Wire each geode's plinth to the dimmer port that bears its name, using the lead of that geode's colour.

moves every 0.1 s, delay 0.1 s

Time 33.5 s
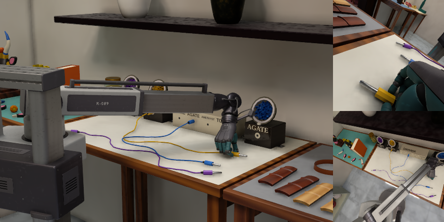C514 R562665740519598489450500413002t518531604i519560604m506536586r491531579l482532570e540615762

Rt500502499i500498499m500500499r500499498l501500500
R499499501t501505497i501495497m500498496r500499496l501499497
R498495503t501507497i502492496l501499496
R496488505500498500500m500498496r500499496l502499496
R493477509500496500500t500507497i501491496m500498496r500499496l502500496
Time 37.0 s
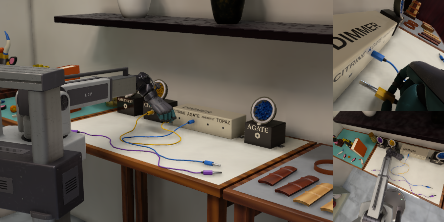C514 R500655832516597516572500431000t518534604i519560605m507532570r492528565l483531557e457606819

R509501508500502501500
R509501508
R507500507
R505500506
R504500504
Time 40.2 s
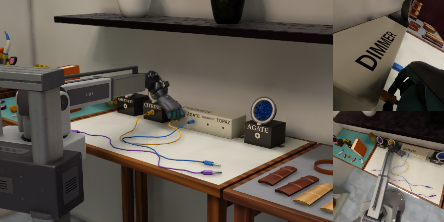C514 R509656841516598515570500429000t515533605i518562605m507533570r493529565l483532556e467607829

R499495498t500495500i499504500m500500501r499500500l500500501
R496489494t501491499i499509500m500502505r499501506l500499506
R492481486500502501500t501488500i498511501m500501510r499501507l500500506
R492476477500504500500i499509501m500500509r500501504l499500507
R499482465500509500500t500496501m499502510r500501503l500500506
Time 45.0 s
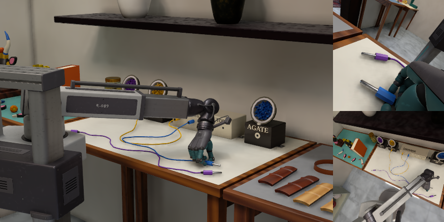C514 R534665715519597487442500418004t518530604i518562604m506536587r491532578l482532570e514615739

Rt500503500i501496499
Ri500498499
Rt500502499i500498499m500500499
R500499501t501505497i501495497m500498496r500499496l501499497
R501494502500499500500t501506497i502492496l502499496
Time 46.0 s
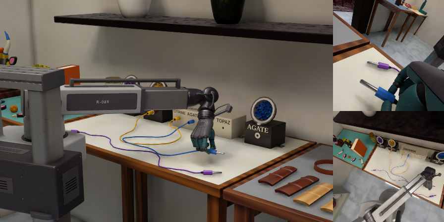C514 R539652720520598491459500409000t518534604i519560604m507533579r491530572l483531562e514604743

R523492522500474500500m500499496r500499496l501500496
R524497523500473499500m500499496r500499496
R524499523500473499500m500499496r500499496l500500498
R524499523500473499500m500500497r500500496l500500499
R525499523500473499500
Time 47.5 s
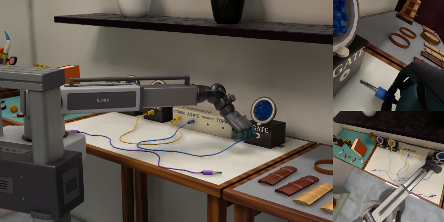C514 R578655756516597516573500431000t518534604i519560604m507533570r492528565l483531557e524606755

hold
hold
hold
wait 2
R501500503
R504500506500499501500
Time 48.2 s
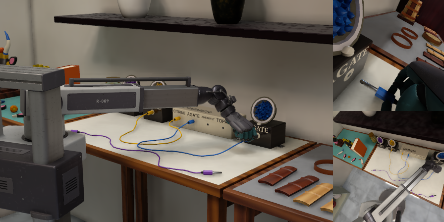C514 R578656756516597516573499431000t518534604i519560604m507533570r492528565l483531557e524607755

R507500508t499506496
R508500509500499500500
R507500509
R506500508
R505500506
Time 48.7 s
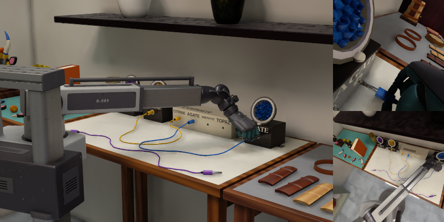C514 R582656760515597516574500432000t518534604i519560604m507533570r492528565l483531557e528607759

R503500505
hold
hold
R500499501
hold
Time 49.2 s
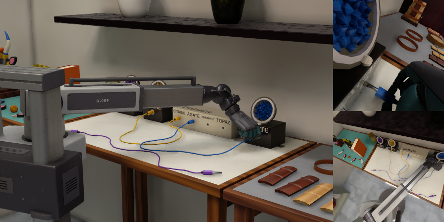C514 R583656761515597516574500432000t518534604i519560604m507533570r492528565l483531557e529607760

R500500501t500508495i503488494
Rt501516490i504481488m500500502r500501499l501500502
R501500501t502522484i505476480m500500501
R501500502t501523484i502477480
R501500503t502524483i505476480m500500499l500500501
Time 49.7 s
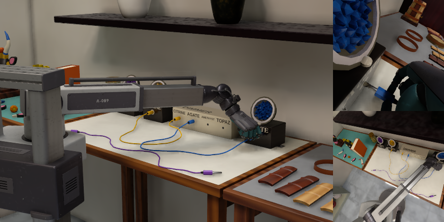C514 R583656761515597516573500432000t518534604i519559604m507533571r492529565l483531557e530607760

R502500504r499500498
R503500505
R505500506
R506500508
R506500509
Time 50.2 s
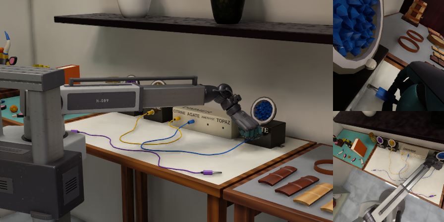C514 R585656763515597516573500432000t517535604i519560604m507533571r492529565l483531557e532607762

R507500509
R508501511
R509501511
R508501510
R506500508
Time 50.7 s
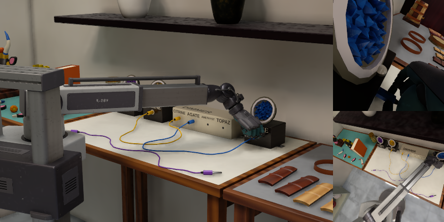C514 R588656766515597516573500432000t516535604i519560605m507533571r492529565l483531557e535607765

hold
hold
R504501505t503513493i503486491r500500499l501500500
R502501503t501500500i500499500r500500499l500500499
R501501502t500499500i500501500r499500500l500500501
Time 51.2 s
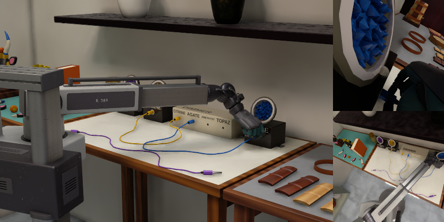C514 R588656767516597517573500432000t516535604i518561605m507533571r492529565l483531557e535607765

R501501501r499500500l500500501
Rt500499499i500499499r500500501
R500500501t500498500i500500499r501500500
R498495499t500495500i499504500m500500501
R495489495t501490500i499508500m500502505r500501506l500501504
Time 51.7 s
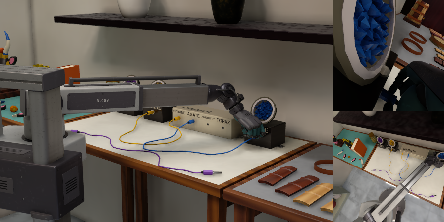C514 R588655767515597517574500432001t515532604i518564605m507533571r492529566l482531557e534606764

R489481487500501500500t501489500i499511500m500502510r499501507l500500505
R483476480500503500500t501491501i499509500m500500509r499502509l500501510
R476482471500508500500t500496501m500502510r500501507l500501509
R471493464500513501500t500498501r500501503l500501503
R470499460499515501500m499502505r500501502l500501502
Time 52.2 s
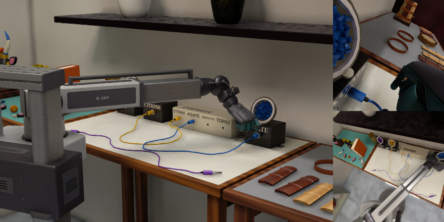C514 R577646753517597515565501424019t516521605i517576605m507535584r492531577l482532568e524599755

R470502458499516500500l500501502
R469504458500517500500l500501504
R469504458499517500500l500500502
R470504459499517501500
R470504459499517501500l500500501
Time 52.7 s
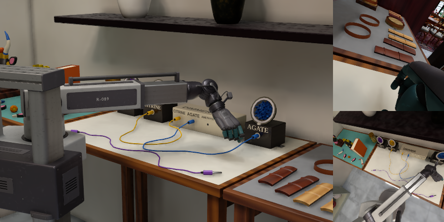C514 R560648730521597509539501408020t516520605i517576605m506536586r491532578l482532570e511600741

R470504458499517500500
R469504458500517500500
R470504458500516501500
R470505459499516501500
R472508462499515501500
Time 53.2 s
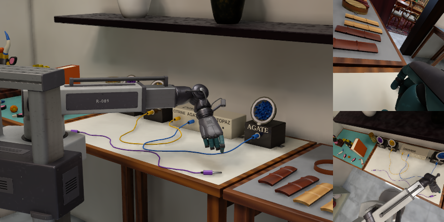C514 R543650706523597503509501400020t516520605i517576605m506536586r491532578l482532570e501602726

R475512466499512501500
R480516472499509501500
R484518477499507500500
R489515485499504500500
R492511491
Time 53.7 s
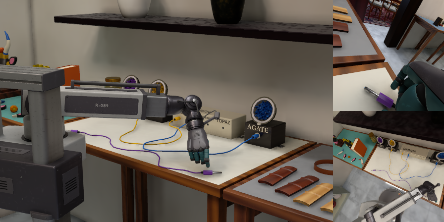C514 R532658691523597499493501400020t516520605i517576605m506536586r491532578l482532570e494608716

R496505497
R499501500
R501500501500501500500
hold
R500500501
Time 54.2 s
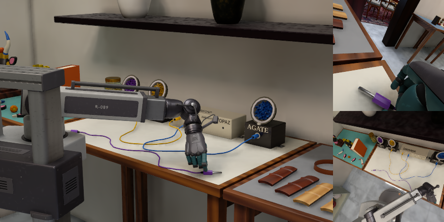C514 R531660690523597499492500400020t516520605i517576605m506536586r491532578l482532570e494609715

Rt500501499i500498500
R500504501t501504499i501495500
R500508501t501504499
R499510501499499500500t501504499i500495500
R499510501t500504500i500495500
R500507501t500503500i500495500
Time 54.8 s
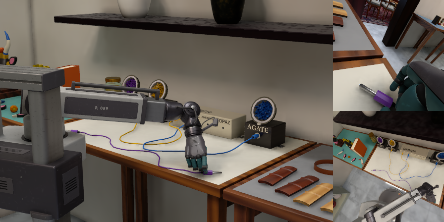C514 R531664690523597498493500400013t517525604i517570605m506536586r491532578l482532570e493613715

R500505501i500495499
Rt501503500i501495499
Ri501495499
Rt500503500i501495500
Rt500503500i501495500
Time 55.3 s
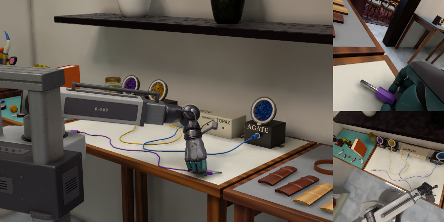C514 R531665690523597498493500400005t518529604i519563604m506536586r491532578l482532570e493614715

Rt499503500i500495499
Rt500500499i500499499
Rt500502498i500497497m500500499r500499499l501500499
Rt501506497i501494496m501498496r500499496l501499497
R500495503t501507497i502492496l502499496
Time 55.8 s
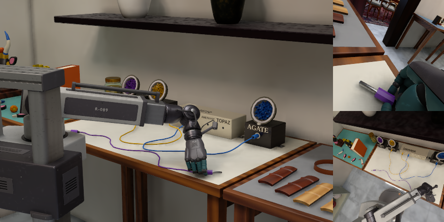C514 R531665690523597498493500400001t518531603i519560604m506536586r491531578l482532570e493614715

R500487506500499501500m500498496r500499496l502499496
R499477511500497501500t500507497i501491495m500498496r500499496l502500496
R499470518500496500500t500506497i501491495m500498496r500499496l501499496
R498472528500494500500m500499496r500499496l501499496
R497478538500491500500m500499496r500499496l501499496
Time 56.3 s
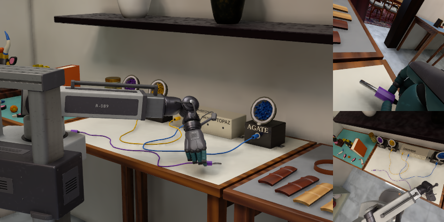C514 R530654696522598499498500400000t518534604i519560604m507533579r492530572l484530563e491604721

R496487545500489500500m500499496r500499496
R496495549500488500500m500499496r500499496
R496499552500488500500m500500496r500499496l500501499
R496500552501488500500
R496500551501488500500m500500497r500500496l500501499
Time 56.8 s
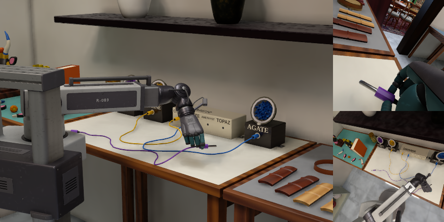C514 R528650722522598503519499402000t518534604i519560604m507532573r492528567l484530558e485601740

R496500551501487500500
R496500552501487500500m500501498
R496500552500488500500
R497500552500488500500
R497500551501488500500
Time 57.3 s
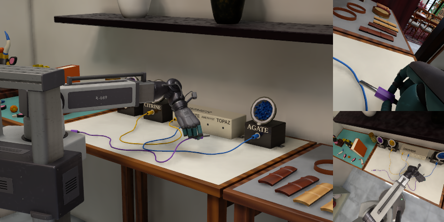C514 R526649751521598508542499409000t518534604i519560604m507533570r492528565l483531557e480601759

R496500551501488500500
R496500551501487500500
R496500552501487500500
R497500551501488500500
R501503548500489500500
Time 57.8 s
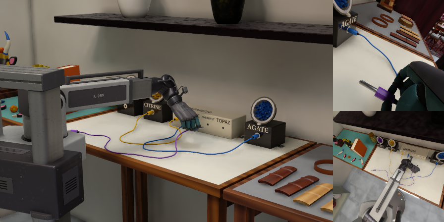C514 R524649780518597513562499421000t518534604i519560604m507533570r492528565l483531557e476601778

R505507543500491500500
R511511535501493500500
R514512527501495500500
R512511518501497500500
R509509510501498500500
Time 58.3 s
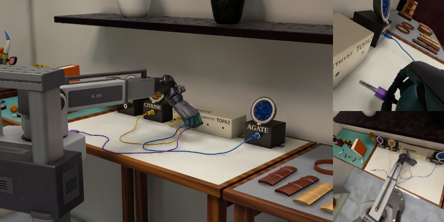C514 R529654800516597516572499431000t518534604i519560604m507533570r492528565l483531557e481606791

R505504505
hold
R500500500
hold
hold
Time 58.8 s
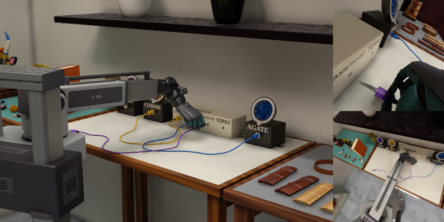C514 R530656801516597516573500432000t518534604i519560604m507533570r492528565l483531557e482607792

hold
R501500500
hold
hold
R500500500
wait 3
R502500502
R504500504
R507501507500501500500
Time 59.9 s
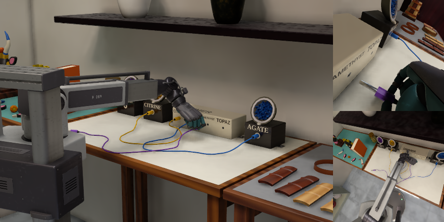C514 R531656801516597517573500432000t518534604i519560604m507533570r492528565l483531557e483607792

R509501510
R508500509
R506500507501500499500
R505500506
R504500505
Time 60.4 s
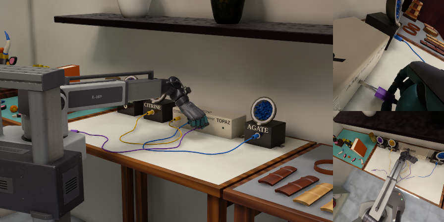C514 R535656806517597517572500431000t518534604i519560604m507533570r492528565l483531557e486607796

hold
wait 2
Rt500512493i503485490m500500502r500501498l500500502
R501500501t502520487i505478483
R502500502t502522485i506476480m500500501l500500501
R502500502t502523484i506476479m500500499
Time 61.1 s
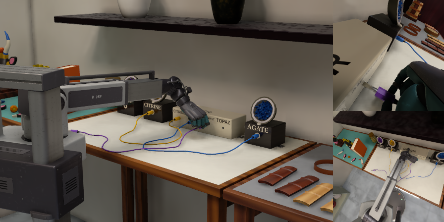C514 R536656807517597517572500431000t518534604i519559604m507533572r492529565l483531558e487607797

R503500503i506476480l501500500
R504500504
R505501506
R506501507
R507501508
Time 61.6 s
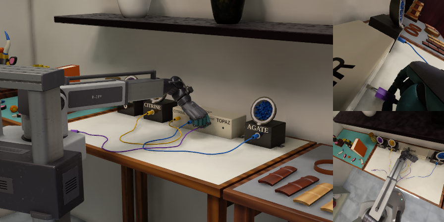C514 R537656808517597517572500431000t517535604i519559604m507533571r492529564l483531557e489607799

R507500509
R508500510
R509501510
R508501509
R507501508
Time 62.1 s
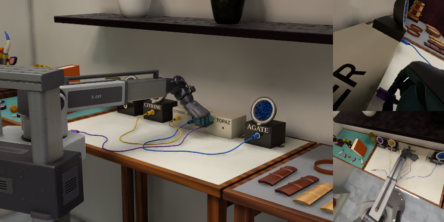C514 R540656811517597517572500431000t516535604i519560605m507533571r492529564l483531557e492607802

hold
hold
R504501504t504518489i505480485
R502501503t501507497i501493496
R502501502t499500500i500501500r501500500l501500500
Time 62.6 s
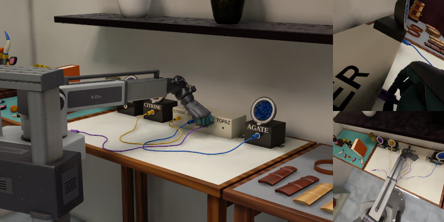C514 R540656812517597518572500430000t516535604i519560605m507533571r492529564l483531557e492607802

R501501501t500499500r500500501l501500500
Rr499500500l499500500
R501501500t500498500i500499500r499500500l499500500
R499496498t500496501i500502500
R496490495t500493499i499506500m500500504r500500503l500500502
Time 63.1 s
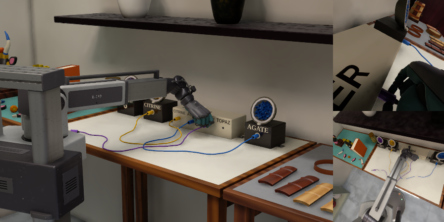C514 R540655812517597517572500431000t516533605i518562605m507533571r492529565l482531557e491606802

R490481488500497501500t501489500i499510500m500500507l500500508
R486476480500493501500t501490500i499510500m500502509r499501509l500500506
R486481474500486500500i499507500m500503509r499501504l500501505
R488491470499479500500t500498501m500503509r500501503
R489497470499475500500r500501503l500502507
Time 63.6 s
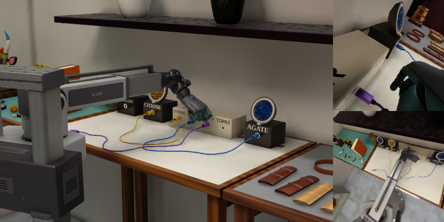C514 R534646801513597520582500443019t517521605i517575605m507535581r491530572l482531564e483599785

R491500470500474500500r500501505
R491501471500475500500r500501503l500501504
R491501471500475500500m499501501r500501502l500501502
R491501472500475501500
R491501472500474501500
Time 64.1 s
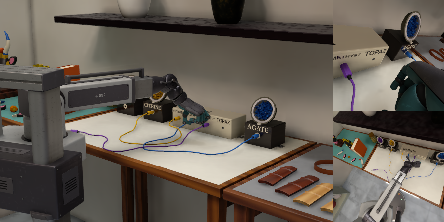C514 R528646785503597523599500489020t516520606i517575605m506536586r492532577l481532570e478599756

R491501472500474500500l501500501
R491501471499474500500
R491501472499475500500
R490501472500474500500
R490501472500474500500
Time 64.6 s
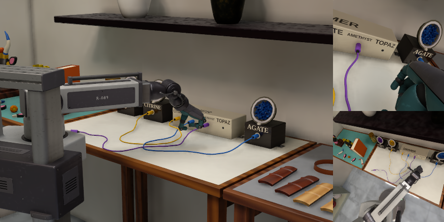C514 R522647769492597521593500537020t516520606i517575605m506536587r492532578l482532570e479599733

R491501473500474500500
R491501473500474500500
R491501473499474501500
R491502473499474501500
R491502473500475500500
